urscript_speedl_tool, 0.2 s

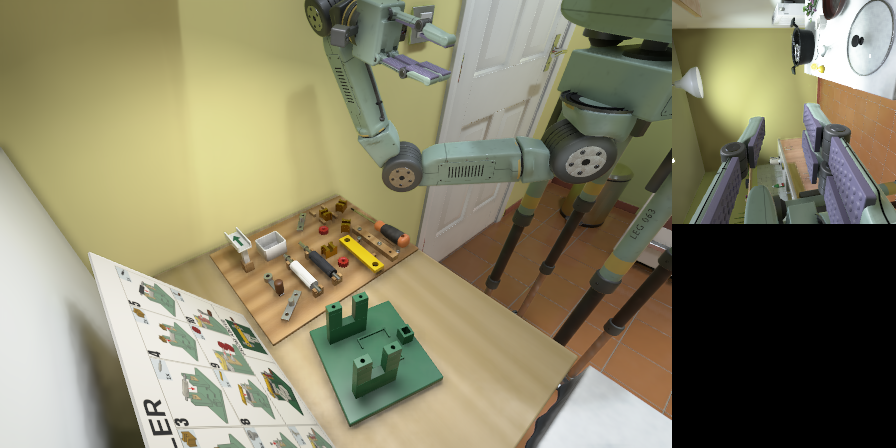R 137 96 492, 60 17 -78, -8 99 15, 34. Base. Camera 532, -1 62 78, 100 1 0

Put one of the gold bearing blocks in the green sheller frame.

speedl(in_tool([0.122, 0.257, -0.006, -0.95, 0.53, 0.06]), a=5)
rq_move(182)
set_base([0.000, 0.000, 0.00])
